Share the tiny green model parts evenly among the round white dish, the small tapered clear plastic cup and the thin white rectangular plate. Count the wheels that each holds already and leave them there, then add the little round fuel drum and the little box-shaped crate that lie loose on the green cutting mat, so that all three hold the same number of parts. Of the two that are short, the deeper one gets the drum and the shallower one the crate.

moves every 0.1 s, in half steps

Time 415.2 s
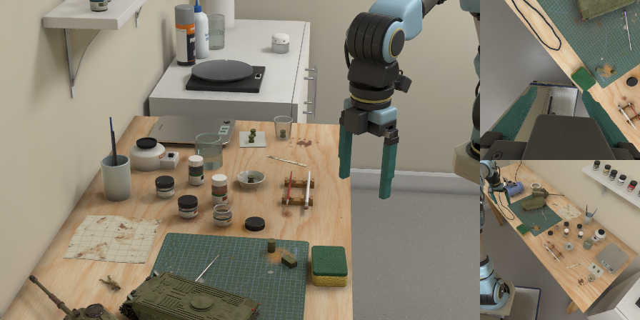C526 R553648522500600500438500579080e610568590

R501498502500500500460
R492504512500500500460
R480514526500502500461
R464526543500504500500
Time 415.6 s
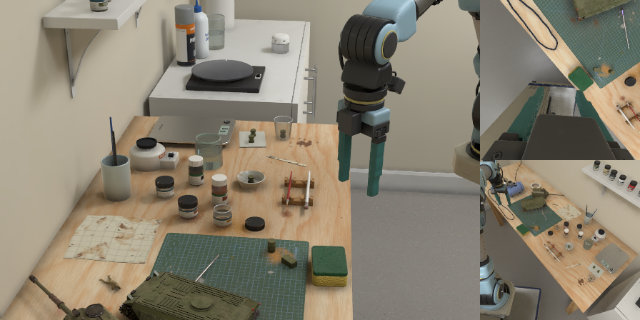C526 R550650526500600501439500579051e610568591

R451536560500506500500
R443542572500510500500
R441544575498512501500
R439544576498512501500
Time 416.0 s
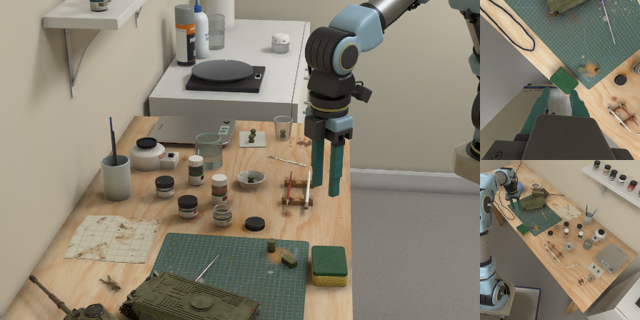C526 R538660541501600500445500584035e605568595

R439544576501512502500
R442550572501514502500
R445556569500514500500
R448566563500512500500
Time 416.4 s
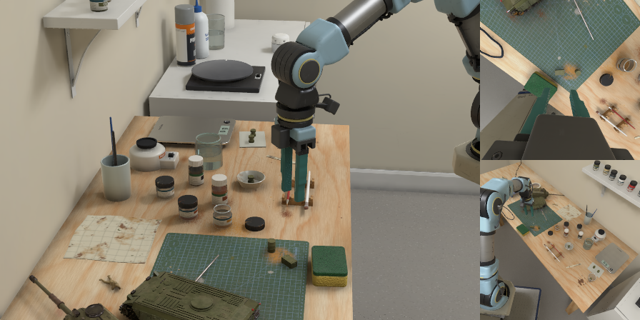C526 R525671557500600500454500589035e598571598

R455576554501510502500
R466574543501508502500
R476564530
R484548520500502500500
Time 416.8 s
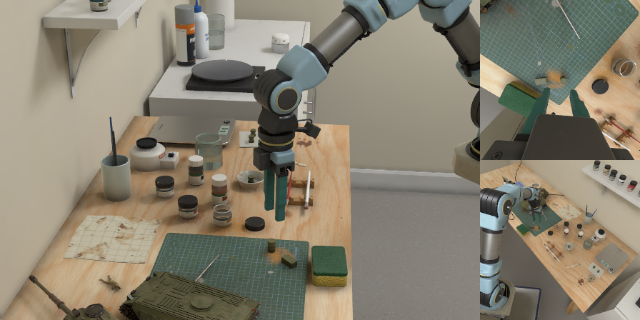C526 R518687565500600500458500591035e589577599

R492536512
R496520506
hold
hold
hold
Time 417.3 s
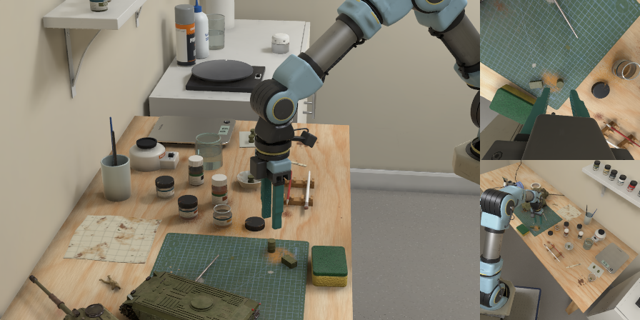C526 R517691566500600500458500591035e587579598

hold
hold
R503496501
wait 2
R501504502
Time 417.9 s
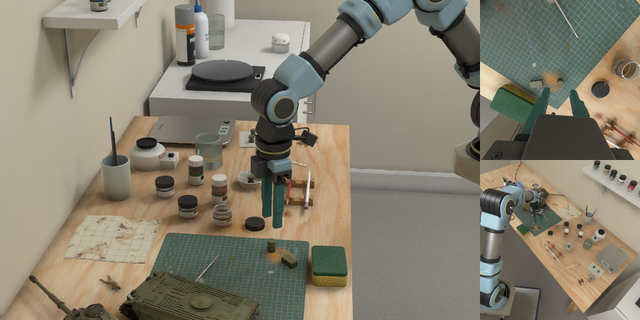C526 R518690566500600500458500591035e587579599

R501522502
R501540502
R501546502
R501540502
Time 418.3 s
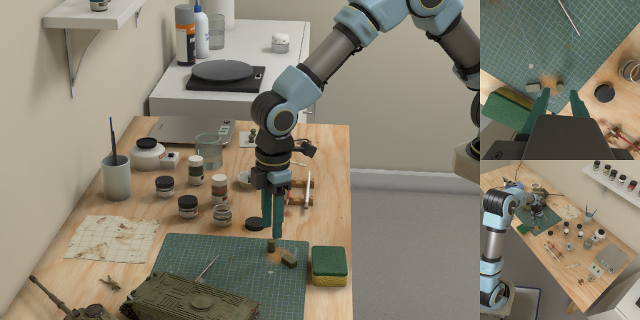C526 R518698566500600500458500591035e584581597

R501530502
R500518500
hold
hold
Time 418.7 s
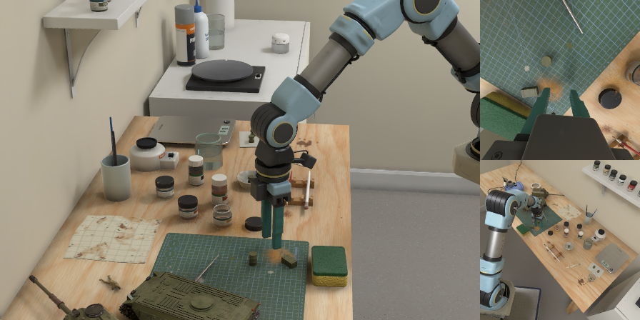C526 R518703566500600500458500591035e582583597

hold
hold
R498476496
R491454489
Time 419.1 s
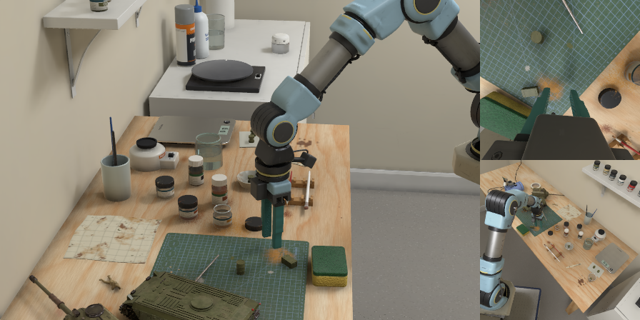C526 R517701566500600500458500591035e583583597

R472450464498500501500
R453466440
R447494431
R452518438
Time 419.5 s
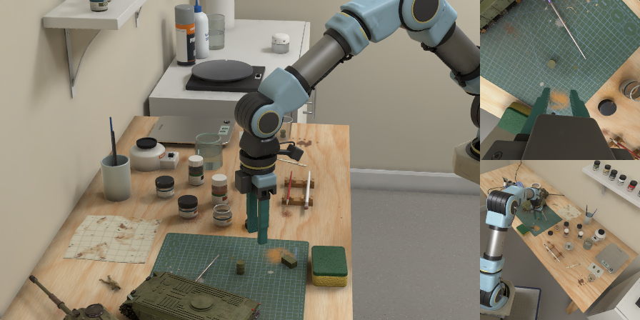C526 R510694557500600499458501591035e579588592

R468530461
R486534482
R496528495
R500518500
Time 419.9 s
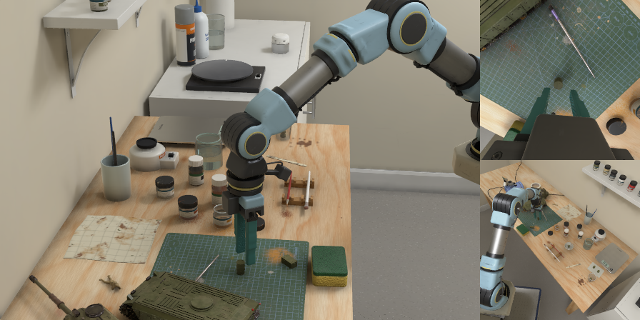C526 R504701549500600500458500591035e575596588

R500508500
hold
hold
hold
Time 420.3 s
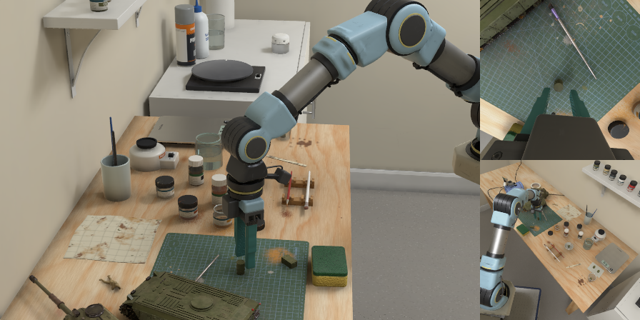C526 R504702549500600499458501591035e574596588

R501474502
R500456500
R493466494
R489494489
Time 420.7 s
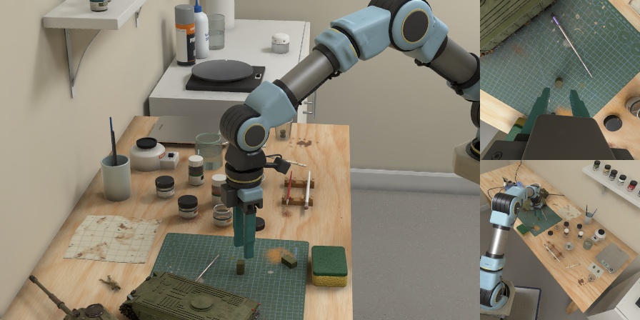C526 R503696549500600499458501591035e575594588

R492514491
R497526497
R500526500501500502500
R500518500
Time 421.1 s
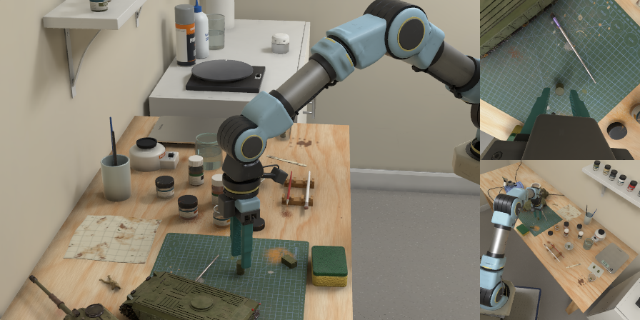C526 R502701547500600500458500591035e574597587

R500508500
R501502502
hold
hold
R500498500500500500497
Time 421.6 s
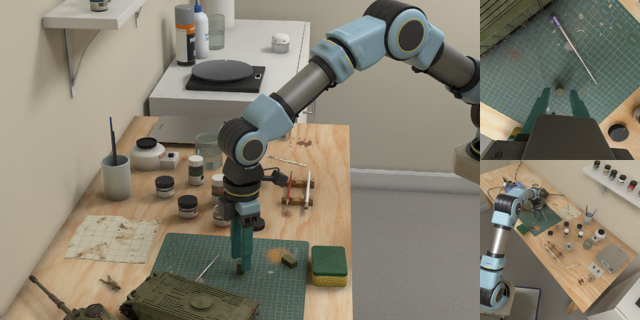C526 R502702547499600500458500591035e573598587

hold
R501498502500500500497
R501498502500500500497
hold
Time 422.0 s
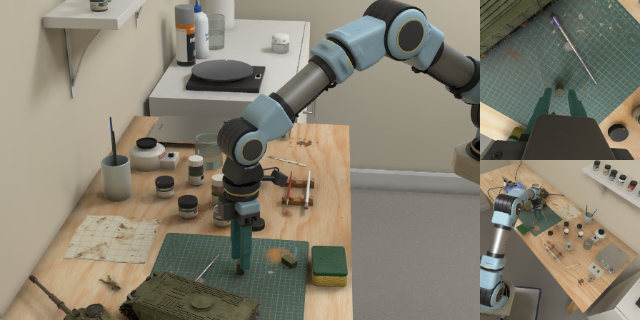C526 R502702547499600500458500591029e573598587

R502498499500500500497
hold
R501498502500500500497
hold
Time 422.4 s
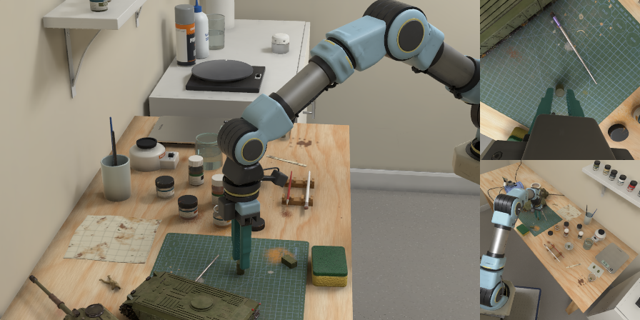C526 R502702547499600500458500591023e573598586

R501498502500500500497
hold
R502498499500500500497
hold
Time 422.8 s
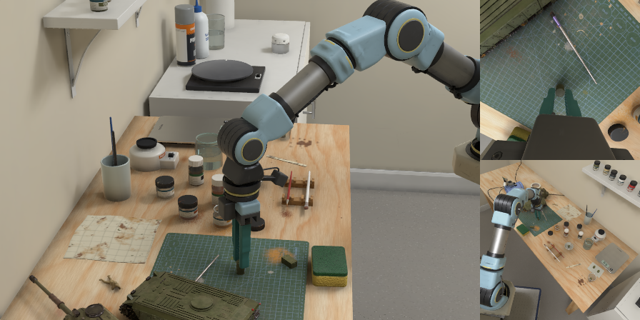C526 R502702547499600500458500591017e573598586

R500498500500500500497
hold
R501498502500500500497
hold
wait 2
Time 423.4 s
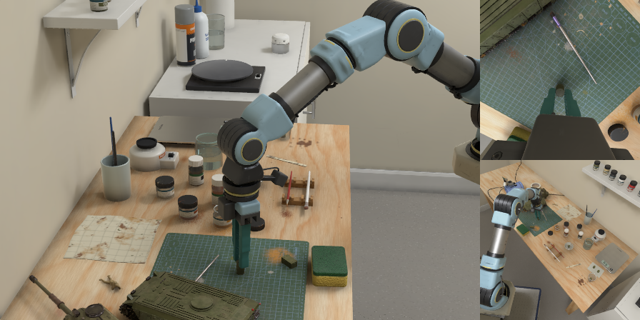C526 R502702547500600500458500591016e573598586

R502476504
R503450507
R503426516500504500500
R505414528500508500500
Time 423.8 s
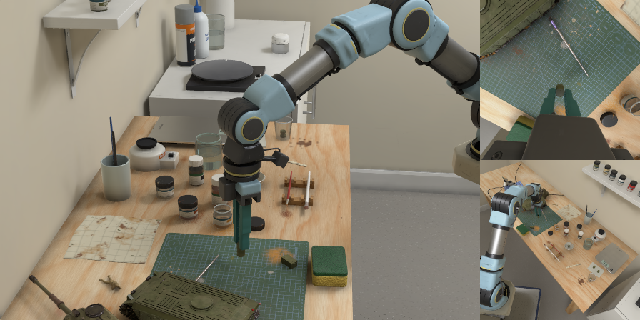C526 R502691550499600500460500592016e576594589

R509418553500512500500
R514434574500516500500
R517458593499518498500
R519480603499520498500
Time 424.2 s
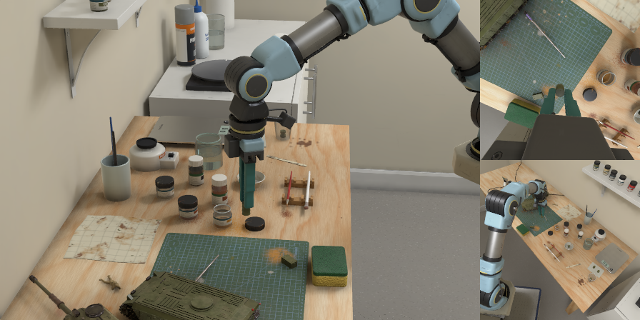C526 R505679567500600500471500596016e583583597

R518494605500520500500
R518496605500522500500
R520498604500522500500
R519498607500522500500
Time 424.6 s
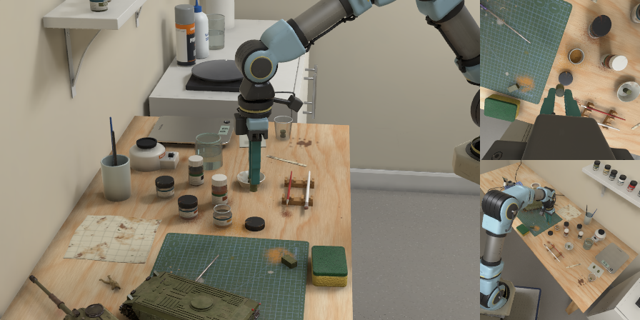C526 R509678590499600499487500599016e588575607

R518498605500524500500
R519498607502526499500
R520498604502524499500
R520500604500524500500
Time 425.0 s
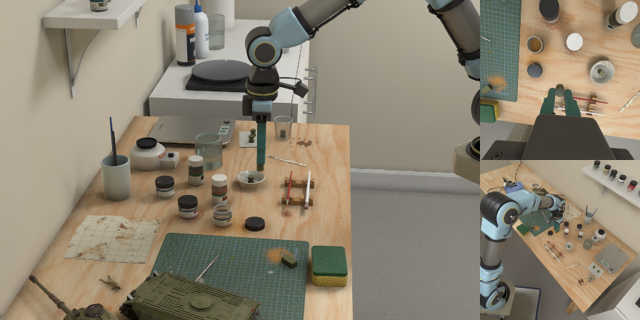C526 R513678613499600500506500600016e592571616

R518500605500526500500
R519498607500526500500
R519498607499524498500
R518498605501524497500
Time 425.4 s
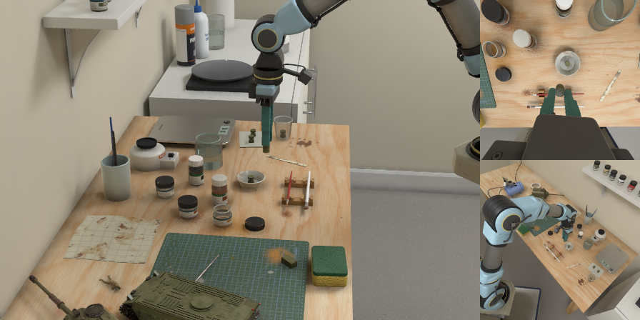C526 R517678633500600499523501597016e595569623

R520500604502524499500
R520500604500522500500
R518498605500522500500
R518498605500522500500
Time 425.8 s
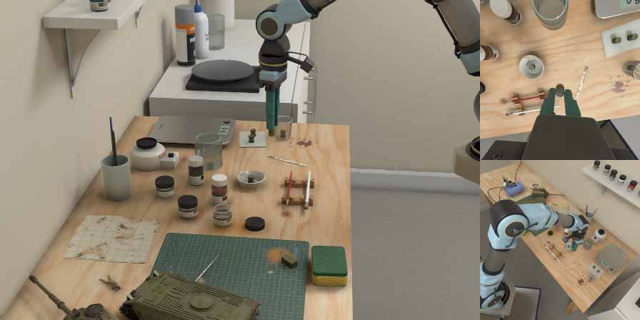C526 R521678659500600500541500591016e595569631

R520498604502520499500
R520498604502518499500
R518498605501516502500
R518500605501516502500
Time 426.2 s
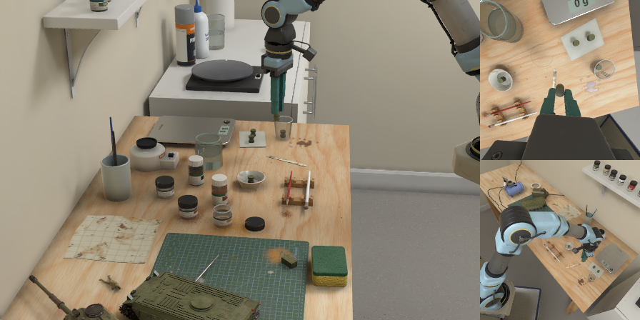C526 R525678682500600500553500585016e593571639

R518502605500510500500
R519504601502506499500
R516506584
R511510563
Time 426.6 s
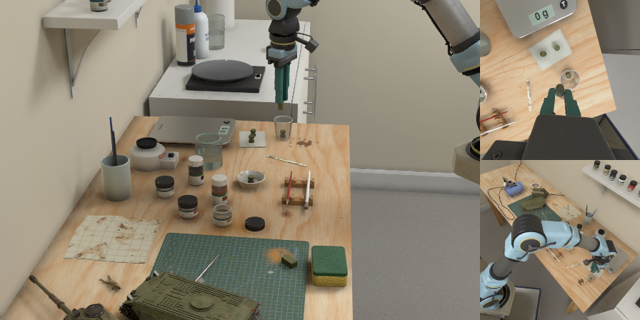C526 R529680702500600500557500582016e591575649

R509516542
R506516524
R502510510
hold
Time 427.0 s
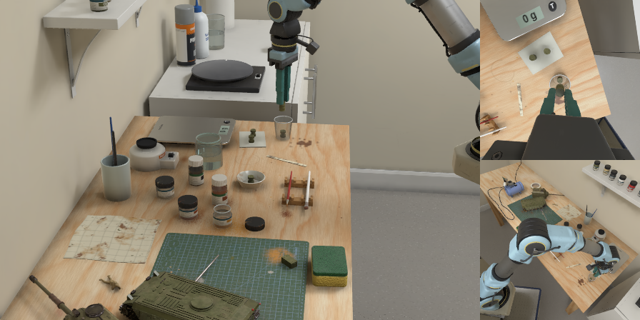C526 R530683706500600500557500582016e589577652

hold
hold
R506518498498500501500
R507540497
R507544497
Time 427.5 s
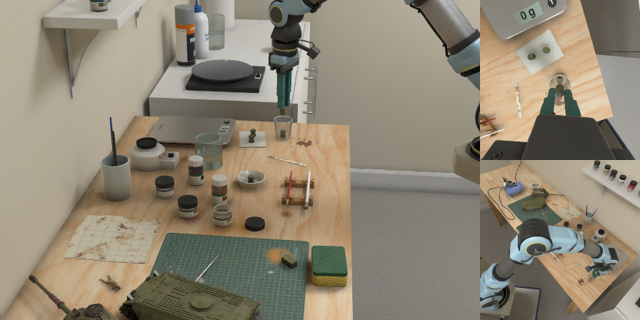C526 R530687706500600500557500582016e588578653

R504536498e483514501
R502528499
R501520497
R500508500
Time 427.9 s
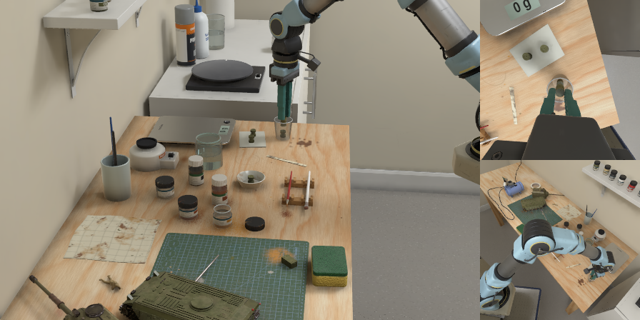C526 R531694706500600500557500582016e585580654

hold
hold
hold
R502498499500500500507
hold
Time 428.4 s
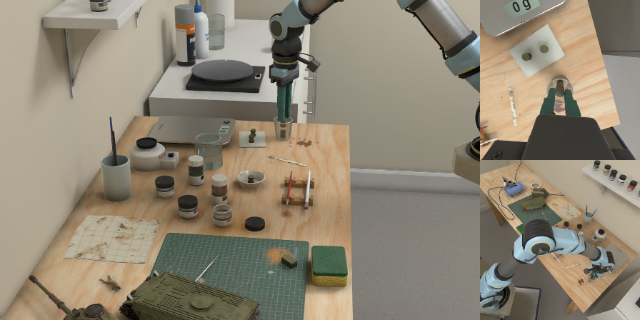C526 R531694706500600500557500582018e585580654

hold
hold
hold
hold
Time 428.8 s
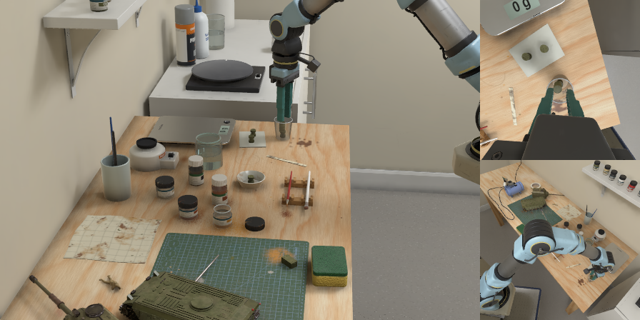C526 R531694706500600500557500582023e585580654

R500476496500500500511
R500452485
R500434463
R499432442500502500500
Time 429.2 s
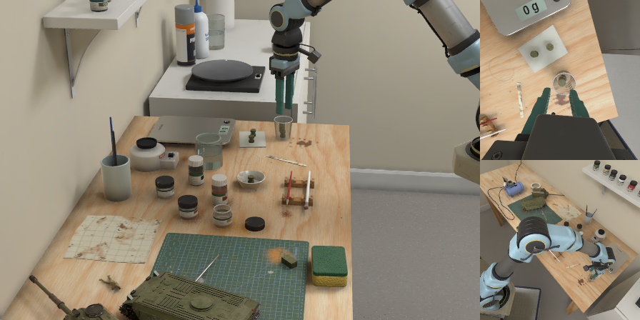C526 R530686702500600500557500582034e589576650

R498448418500506500500
R498470403500506500500
R499486394499506498500
R498494392499506498500
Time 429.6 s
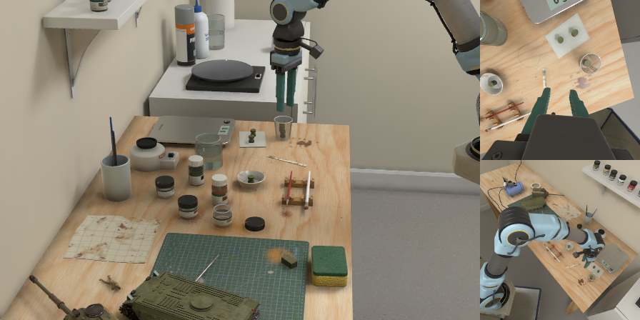C526 R530678682500600500560500580034e596569639

R496500393498508501500
R498500392498508501500
R498498392500508500500
R497498390500508500500
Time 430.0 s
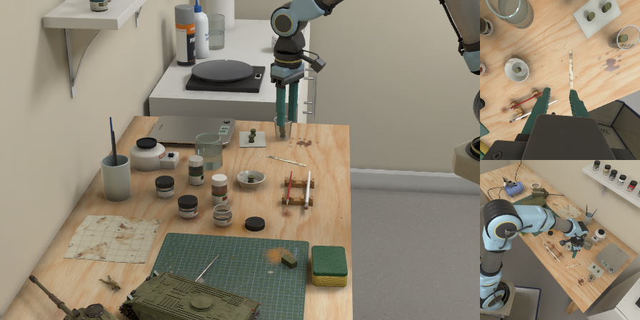C526 R529678658500600500565500576034e600566629

R496498393500508500500
R497498395498510501500
R498498392497510499500
R498498392499508498500
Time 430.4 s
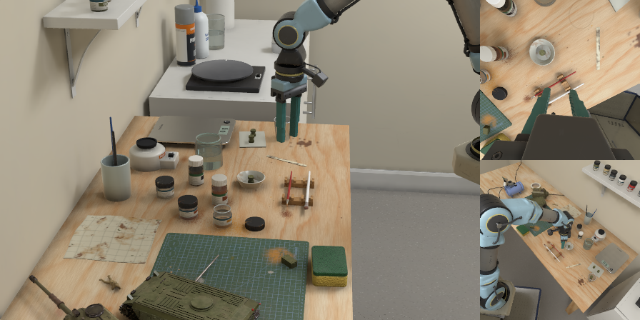C526 R529678635500600500570500571034e603565621

R496500393500508500500
R497500395498508501500
R498498392498508501500
R496498393500508500500
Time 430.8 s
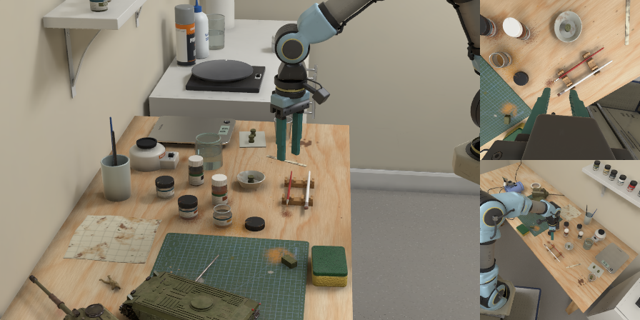C526 R528678611500600500574500567034e604565613

R496498393500508500500
R499498394500508500500
R499498394498508501500
R498500392498508501500
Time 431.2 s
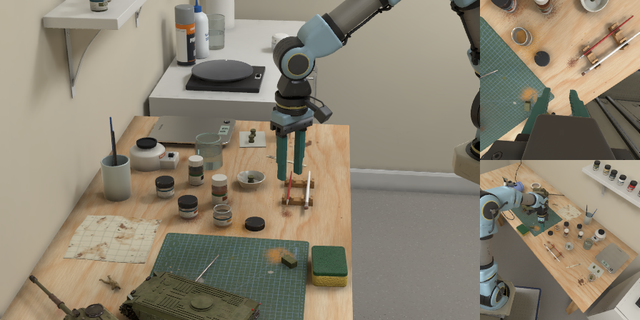C526 R527678588500600500578500562034e603567604

R496500393500506500500
R497506395500504500500
R497524401498504501500
R498542412
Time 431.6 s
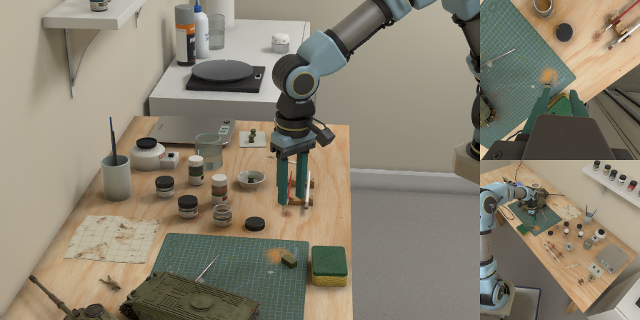C526 R527681565500600500581500559034e600572593

R499550435
R500550459
R500542478
R500530489
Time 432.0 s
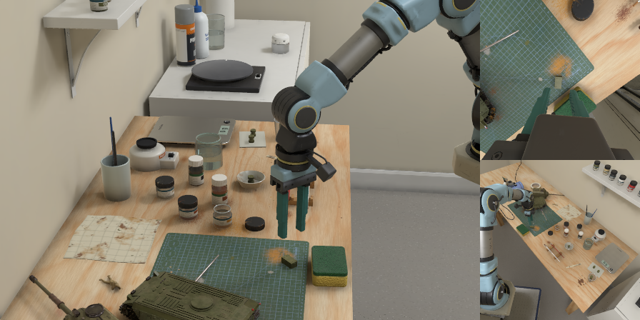C526 R526691555500600500581500559034e596578586

R498512496
hold
R501498502
hold
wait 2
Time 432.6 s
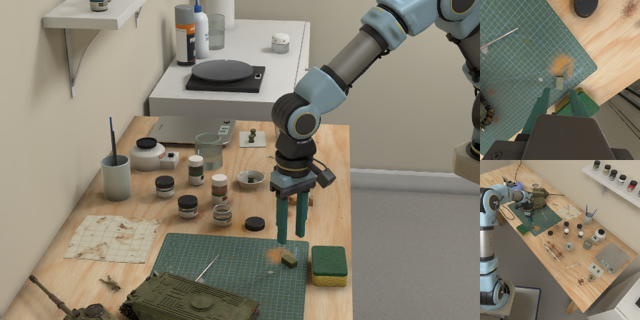C526 R526693554500600500581500559034e595579585

hold
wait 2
R498522501
R496544502501500497500
R496550502
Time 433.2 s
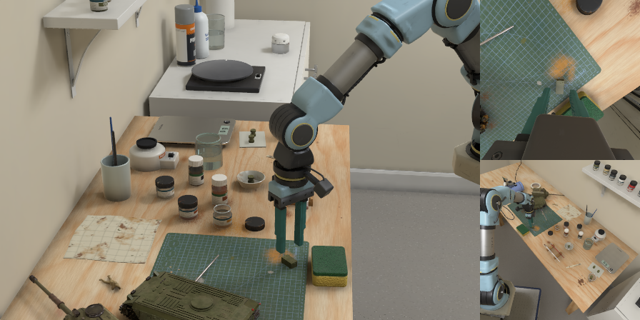C526 R526699554501600500581499559034e592581584

R498540501
R501530502
R501520502
R500508500
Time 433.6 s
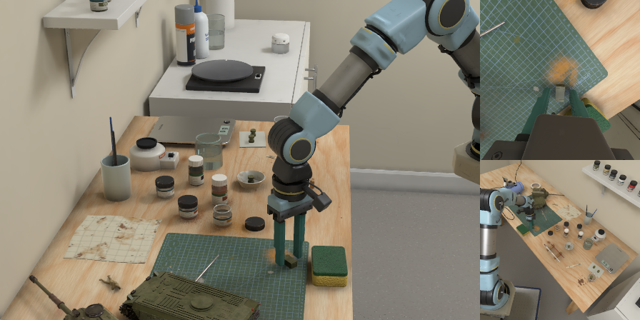C526 R526706554501600500581499559034e589584582

hold
hold
R501498502500500500497
hold
R501498502500500500497
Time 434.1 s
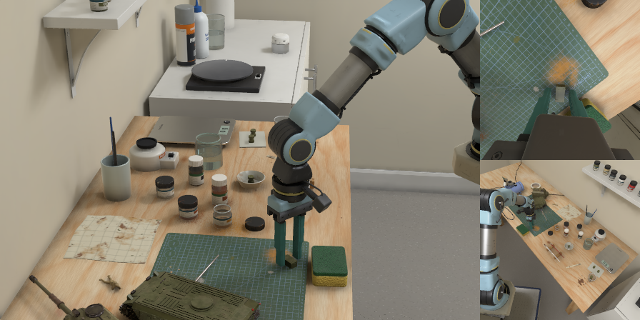C526 R526706554501600500581499559031e589585582

hold
R502498499500500500497
hold
R500498500500500500497
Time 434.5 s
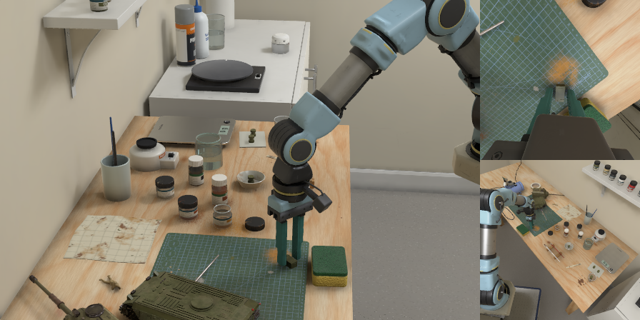C526 R526706554501600500581499559025e589585582

hold
R501498502500500500497
hold
R500498500498500501497
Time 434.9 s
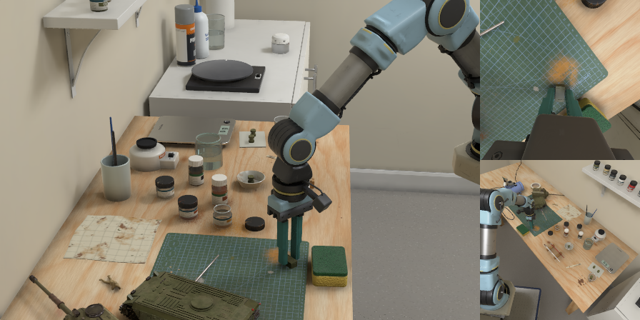C526 R526706554501600500581499559019e589584582

hold
R501498502500500500497
hold
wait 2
R501476502
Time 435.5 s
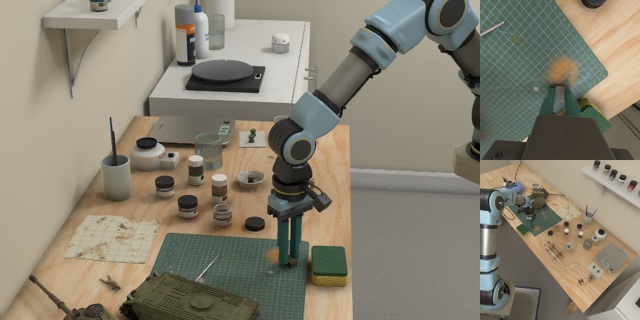C526 R526706554501600500581499559017e589584582

R500450506500498500500
R498424512501490502500
R496410521500482500500
R492410543500478500500
